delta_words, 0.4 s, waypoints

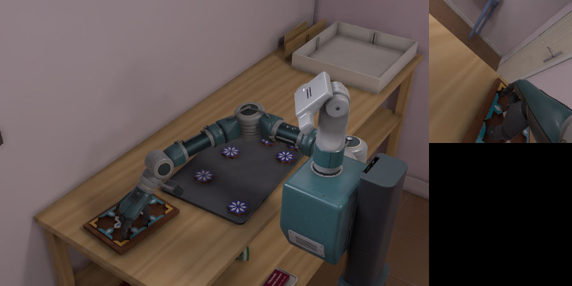R -247 1222 1281, -13 99 8, -65 -2 -76, 48, tips 15 3 124, 15 89 125, 6 44 74, -10 41 65, -21 40 58. Base. Camera 2091, 0 58 82, 100 0 0

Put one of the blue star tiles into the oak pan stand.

R right 20 up 29 away 27 tipnear 1 cw 6 close 1t500501500i500500500m500500500r500500501l500500501 B500500500
